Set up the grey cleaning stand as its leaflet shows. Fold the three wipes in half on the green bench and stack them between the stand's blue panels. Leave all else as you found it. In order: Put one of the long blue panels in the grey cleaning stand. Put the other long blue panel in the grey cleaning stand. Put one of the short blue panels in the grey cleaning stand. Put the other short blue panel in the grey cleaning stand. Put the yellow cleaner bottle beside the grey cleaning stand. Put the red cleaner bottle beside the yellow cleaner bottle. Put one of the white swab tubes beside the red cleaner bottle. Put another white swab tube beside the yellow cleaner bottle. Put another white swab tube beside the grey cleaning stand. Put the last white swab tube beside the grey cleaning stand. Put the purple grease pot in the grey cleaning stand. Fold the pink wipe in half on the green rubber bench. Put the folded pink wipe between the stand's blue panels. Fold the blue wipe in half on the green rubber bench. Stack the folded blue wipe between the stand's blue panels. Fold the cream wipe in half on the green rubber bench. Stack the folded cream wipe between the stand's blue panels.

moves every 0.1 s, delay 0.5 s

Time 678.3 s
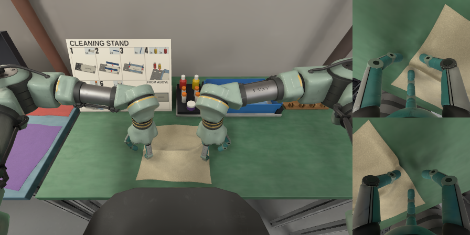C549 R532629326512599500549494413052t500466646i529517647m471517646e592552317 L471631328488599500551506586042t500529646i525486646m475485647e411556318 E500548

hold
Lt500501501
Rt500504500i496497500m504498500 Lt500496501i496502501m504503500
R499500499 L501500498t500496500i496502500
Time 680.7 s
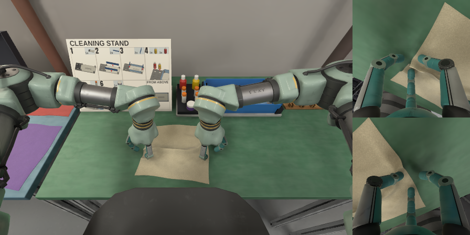C549 R531631327512599500549494413041t500471646i524514647m475514646e591554318 L472631327488599500551506586035t500526646i522487647m478487647e412557318 E500548

R500500499 L500495500498500500500t500512501m490494500
R500500499499500500500 L499494502t500511501m491495500
L499495503497500500500t500504500m499499500
R500500499499500500500t500499500 L498497503497500500500t500497499m502502499
R500500499499500500500 L498497502497499500500t500494499m504502500
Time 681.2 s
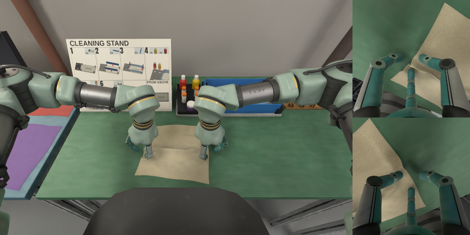C549 R531631327512599500549494413041t500471647i524514647m475514647e591554318 L472631327488599500551506586040t500529647i524486646m475486647e411557318 E500548

Rt500499500 L498499502
R500500499499500500500 L499500501
Rt500499500 L499502500
R500501498499500500500m497501501 L500503499
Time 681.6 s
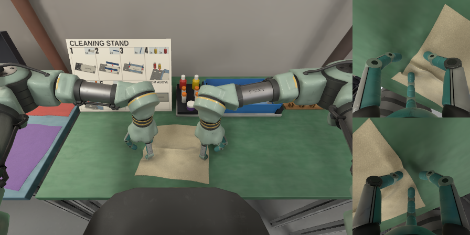C549 R531631327512599499549493413041t500471647i524514647m475515647e591554318 L472630328488599496551509586054t500538647i528484646m469482647e411556318 E500548

L500504499
R500501498499500499500 L500503499
hold
hold
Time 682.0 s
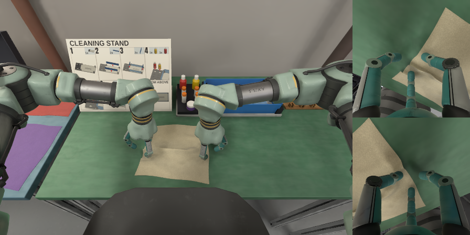C549 R531631327512599498549492413041t500471646i524514647m475515647e591554318 L471630329488599495550511586049t500533647i528484646m472484647e411556318 E500548

R500501497499500500500t500502501i497498500m501498501 L500502497t500498501i498501501m503502500
R499502496t500504501i495498500m504497500 L501502496t500496501i496502501m505503500
R498502495i495497500m505497500 L502502494i496502500
R498503494t500506500i495497500m506496499 L502503493t500495500i495503500m505503500
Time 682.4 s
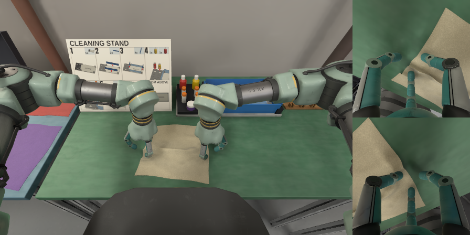C549 R531631327512599497549492413041t500471646i524514647m475515647e591554318 L471631329488599496550510586048t500532646i528484646m472484647e411556318 E500548

R498503492t500506500i495497500m505497500 L502504492t500500499i495503500m505503500
R498503492t500506500i495497500m505497500 L502504492i495503500m505503500
R498504491t500507500i495497500m505497500 L502503491i495503500m505503500
R498504492t500507499i495497499m505497499 L502503492t500501501i495503500m505503500
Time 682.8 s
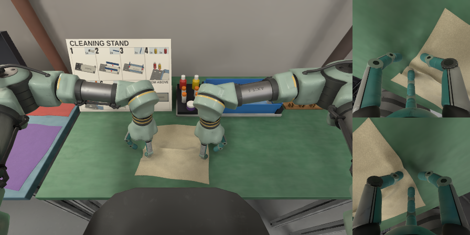C549 R531631327512599498548492413034t500473647i520511647m479512647e591554318 L472631329488599496550509586041t500530647i524486647m476486647e411556318 E500548

R499504491t500507499i495497500m505497500 L502503492t500501501i495503500m505503500
R499504491t500507499i495497500m505497500 L503503492i495503500m505503500
R499504491t500506499i496498500m504498500 L503504491i495503500m505503500
R499504492t500504500i495497500m505497500 L504504491i495503499m505503499
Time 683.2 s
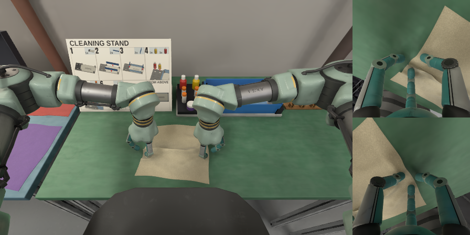C549 R530631326512599498548493413023t500477647i515508647m484509647e590554318 L472631328488599497549509586034t500531646i519489647m481489647e412557318 E500548

R499504492t500500499i495497500m505497500 L503504492i495503499m505503499
Ri495497500m505497500 L503504492i495503500m505503500
Ri495497499m506497499 L503504492i496502500
R501503496i494497499m505498499 L503504491i496502500m504503500
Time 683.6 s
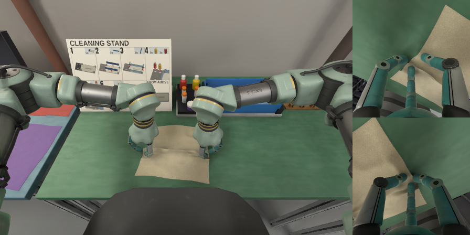C549 R529631324512599498548493413011t500483647i509505647m490506647e590554318 L473631327488599497549508587025t500532646i513493647m488493647e412557318 E500548

Rt500499501m505498500 Li495503499m505503499
R501503497m506498500 Li495503499m505503499
Rt500505498i490496494m508497495 Li494503499m506503499
Rt500512495i481492488m516493489 Li493503499m507503499
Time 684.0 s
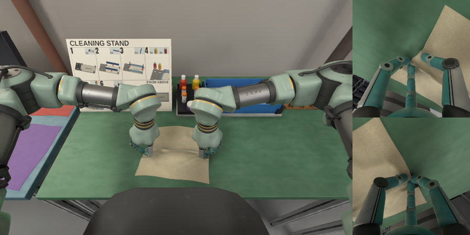C549 R529631323512599497549492413004t500482646i506502648m494502647e589555318 L474631326488599497549508587018t500532646i508495647m493496647e413557319 E500548

Rt500516492i475489482m521490484 Lt500499500i495501498m504501498
Rt500513494 Lt500493498i488505493m512505493
Lt500486496i480509487m519509487
Lt500483494i476511483m523511483
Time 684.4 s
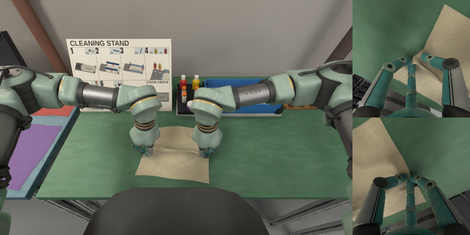C548 R529631323512599497549491413002t500484646i506500648m495500647e589555319 L474631325488599497549508587015t500533647i507497648m494498648e413557319 E500548

Lt500486496m520508486
Lm521506487
L501503498499501500500i478508486
Lt500492497
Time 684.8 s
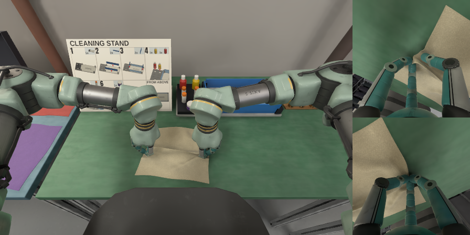C549 R529631323512599497549491413000t500486645i506499648m496500647e589555319 L474631325488599497550509586009t500529645i505500647m496502646e413558319 E500548

L500503498m522506486
Lt500491497i477508485
hold
R500502499 L500502498
R500501499 L500501498
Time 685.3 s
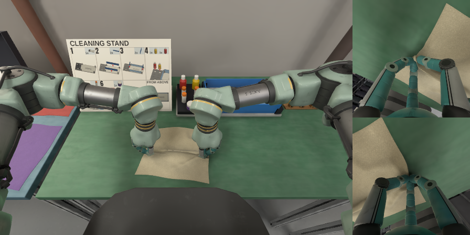C548 R529631323512599497549491413000t500486645i506499648m496500647e589555319 L474631325488599496550510586007t500522644i506502647m496505646e413558319 E500548

R500500499 L500500498
R500498499 L500499498i476509485
L499498498
R500497498 L499498498m523506486
R500496498 L500497499t500491497i476509484m523506485
R500494498 L500496499
R500492499 L500493499i475509484
R500489499 L500490499t500492497
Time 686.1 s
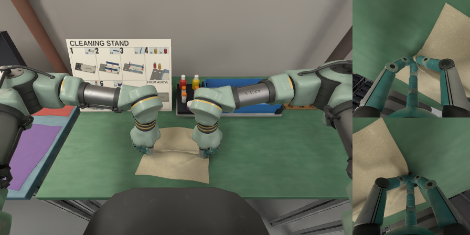C549 R529631323512599496549491413000t500486645i506499648m496500647e589554318 L474631324488599495550510586006t500522644i506502647m496505646e413557319 E500548

R500487499501500501500 L500486498501500499500
R500484499502500502500 L500484497502500498500i475509483
R501482498502500503500 L500481496503500497500
R500480498502500503500 L500480496503500497500
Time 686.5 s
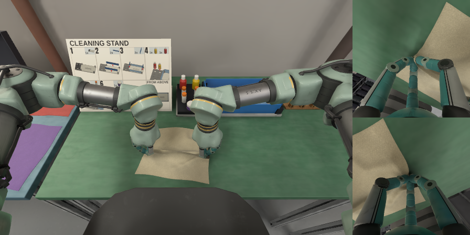C549 R529630322512599496549491413000t500486645i506499648m496500647e589553318 L474630324488599495550511586005t500520644i506502648m496505647e413556319 E500548

R500482498502500503500 L500482496503500497500
R500486498 L500486497
R500492498 L500492498
hold
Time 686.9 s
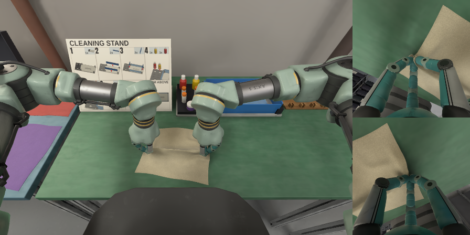C549 R529626322511599498549493413000t500486645i506499648m496500647e591550317 L474626324489599496551508586005t500520644i505502648m496505647e411553318 E500548

hold
hold
R500494497500500501500 L500494497501500499500
R500489495 L500489494
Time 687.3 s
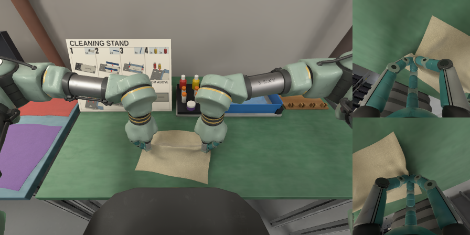C549 R529620322508600500549496413000t500486645i506499648m496500647e593548317 L474620323493600500551504586005t500520644i505502648m496505647e409551317 E500548

R501483493500500502500 L499483491501500498500
R501479490500500502500 L499479489500500498500
R501477488500500503500 L499476487500500497500
R500476487500500503500 L499476485
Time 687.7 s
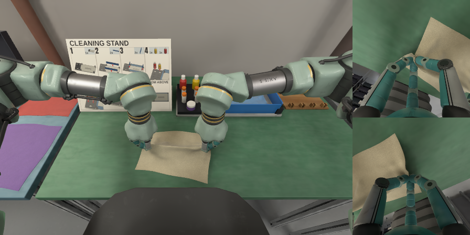C549 R529619322507600500549496413000t500486645i506499648m496500647e593547316 L474620323493600500551504586005t500520644i505502648m496505647e409551317 E500548

R501478486 L499477484500500498500
R501478485500500502500 L499478484499500498500
R501479484 L499479483
R500479483 L499479482
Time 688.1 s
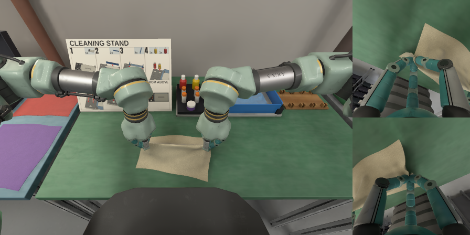C549 R529613319505600500549498413000t500486645i506499648m496500647e595544315 L474613320495600500551502586005t500520644i505502648m496505647e407547316 E500548

R500480482500500501500 L499480481500500499500
R501480482 L500481481
R501484483500500501500 L500484482500500498500
R501488487 L500488486
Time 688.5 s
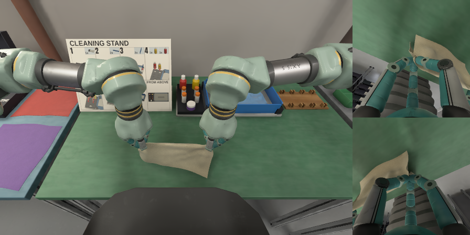C549 R529605314502600500549499413000t500486645i506499648m496500647e598540313 L473605314498600500551501586005t500520644i505502648m496505647e405543314 E500548

R500493492 L499493491
hold
hold
hold
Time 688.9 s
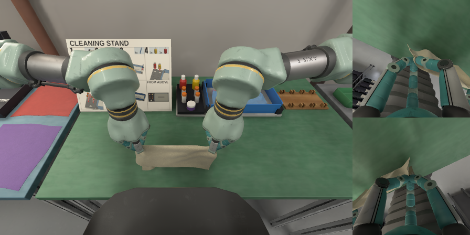C549 R529598308501600500549500413000t500486645i506499648m496500647e598537312 L473598307500600500551500586005t500520644i505502648m496505647e404540314 E500548

hold
R501499498
hold
hold
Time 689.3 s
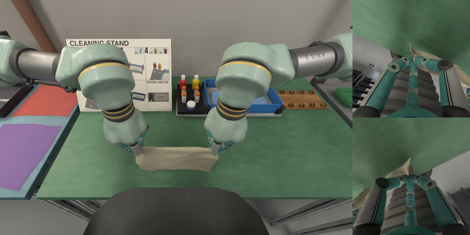C549 R529597307500600500549500413000t500486645i506499648m496500647e598536312 L473597306500600500551500586005t500520644i505502648m496505647e404539313 E500548

R500499499
hold
hold
hold
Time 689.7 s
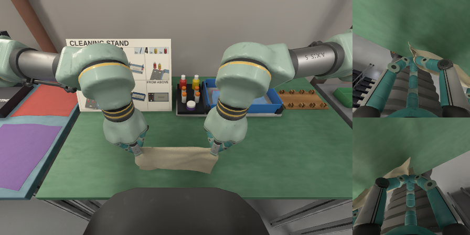C549 R529597307501600500549500413000t500486645i506499648m496500647e598536312 L473597306500600500551500586005t500520644i505502648m496505647e404539313 E500548

hold
hold
hold
hold
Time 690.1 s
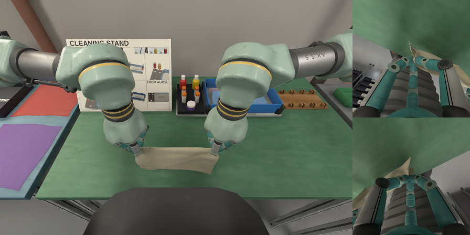C549 R529597307501600500549500413000t500486645i506499648m496500647e598536312 L473597306500600500551500586005t500520644i505502648m496505647e404539313 E500548

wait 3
R500501500 L500501500
R500504502 L500503502
R500508504 L500507504
R500510507 L500510507
R500512509 L500513509
R500513511 L500514511
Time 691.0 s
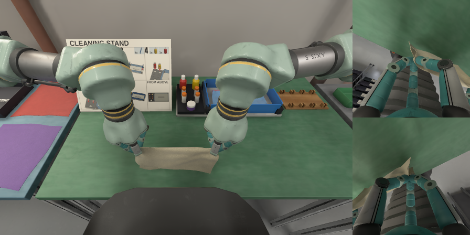C549 R529597307501600500549500413000t500486645i506499648m496500647e598536312 L473597306500600500551500586005t500520644i505502648m496505647e404540313 E500548

R500515513 L500515513
R500515515 L500515514
R501516516 L500516516
R500517517 L500516517
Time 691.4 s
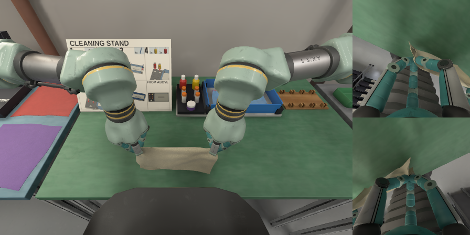C549 R529600309501600500549500413000t500486645i506499648m496500647e598538313 L473600308500600500551500586005t500520644i505502648m496505647e404542314 E500548

R500517518 L500517518
R500517519 L500517519
R500517519 L500517519
R500517519 L500517520
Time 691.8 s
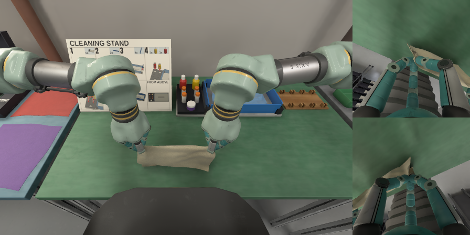C549 R529606314501600500549500413000t500486645i506499648m496500647e599542313 L473606313500600500551500586005t500520644i505502648m496505647e403545314 E500548

R500517520 L500517520
R500517520 L500518520
R501517519 L500518519
R501516518 L500516519
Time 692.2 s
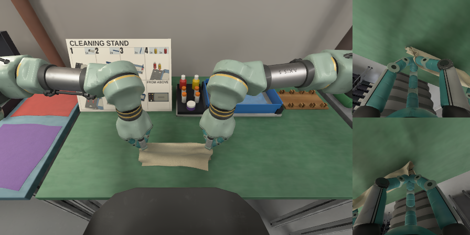C549 R529612321501600500549500413000t500486645i506499648m496500647e598546314 L473613320500600500551500586005t500520644i505502648m496505647e404549314 E500548

R500515517 L500514517
R500513516 L500513515
R500511514 L500511514
R500510513 L500510513
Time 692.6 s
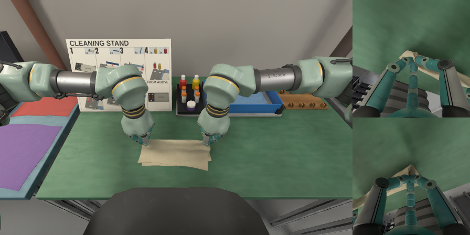C549 R529619328501600500549500413000t500486645i506499648m496500647e597549315 L473619327500600499551501586005t500520644i505502648m496505647e405553315 E500548

R500509512 L500509512
R500508511 L500508510
R501506508 L500505508
R500503505 L500503505
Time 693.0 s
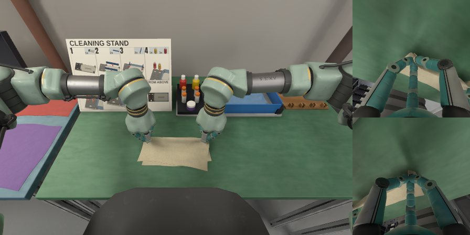C549 R530625335501600500549500413000t500486645i506499648m496500647e595553316 L473626335500600500551500586005t500520644i505502648m496505647e407556316 E500548

R500501502 L500501503
hold
hold
hold
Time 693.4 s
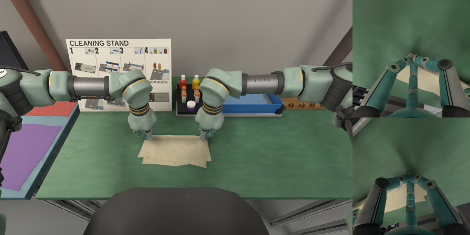C549 R530628339501600500549500413000t500486645i506499648m496500647e594555316 L473629338500600500551500586005t500520644i505502648m496505647e408558316 E500548

Rt500509495i480492486m517492488 L499498500501500501500t500494497i480508486m518506487
R500498498501500499500t500499498i496501494m502501495 L499498501t500502500i497498495m501496496
R500498497t500488501i514512499m485511500 L498498502501500502500t500511502i518486499m481485500
R500498496501500498500t500484502i520516500m479515501 L498498503501499502500t500514503i525482500m475481501
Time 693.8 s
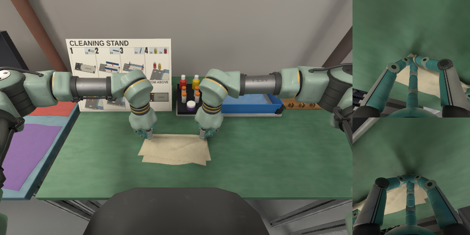C549 R530629341501600500549500413000t500486645i506499648m496500647e594555316 L474630340500600500551500586005t500520644i505502648m496505647e408558316 E500548

Rm481513502 L498498503i522484501m478481502
R499498497501500498500 L499498503501500502500
R499498497 L499498503501500502500m495495500
R499498497502500498500 L499498503502500502500
R500499497 L499498503
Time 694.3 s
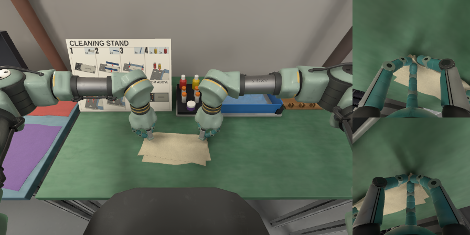C549 R530629340502600501549500413022t500477646i515507646m485508646e593555316 L473629341498600501551500586028t500529646i517492647m483494646e409557317 E500548

R500499497501500498500 L499498502501500502500
R500498496501500498500 L499498502501500502500
L499498502501500502500
R500498497501500499500 L498498503502500502500
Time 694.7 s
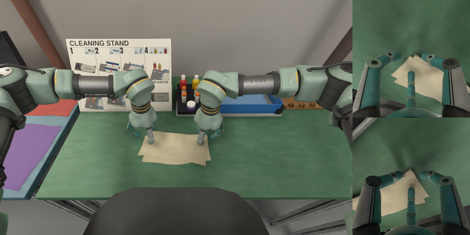C549 R529629339504600502549500413043t500470646i525515647m474515647e592554317 L472629342496600502550500586052t500534647i529483647m471483647e410556317 E500548

R500498497501500498500 L498498503
L498498503501500502500
R500498497502500498500 L499499503501500501500
R500501497 L499500502501500501500
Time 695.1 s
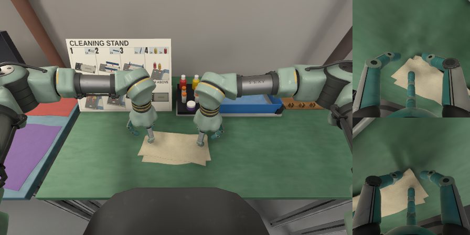C549 R529629339506600504549500413044t500470646i526515647m474515647e591553317 L472629344494600503550500586052t500534647i529483647m471483647e411556318 E500548

R500503498 L500503500
R500504499 L500504498
R500504499 L500504498
L500502499
